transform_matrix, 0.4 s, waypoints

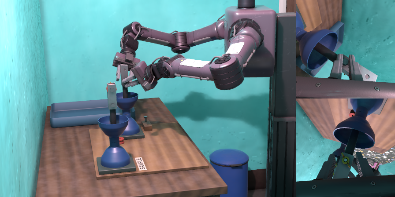R 566 65 248, 3 79 -61, -90 -25 -36, 42. L 546 127 248, 83 -42 -38, 48 16 86, 12. Base. Camera 259 1987 683, 10 -96 -26, -99 -10 -3
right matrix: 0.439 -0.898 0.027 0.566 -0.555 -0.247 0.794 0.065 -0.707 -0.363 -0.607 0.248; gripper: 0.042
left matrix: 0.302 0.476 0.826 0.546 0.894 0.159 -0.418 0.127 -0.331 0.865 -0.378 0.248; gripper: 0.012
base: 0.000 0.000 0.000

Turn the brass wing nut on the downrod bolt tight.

right matrix: 0.449 -0.893 0.037 0.566 -0.555 -0.247 0.795 0.065 -0.700 -0.377 -0.606 0.248; gripper: 0.048
left matrix: 0.317 0.475 0.821 0.546 0.890 0.150 -0.430 0.127 -0.328 0.867 -0.375 0.248; gripper: 0.027
base: 0.000 0.000 -0.001
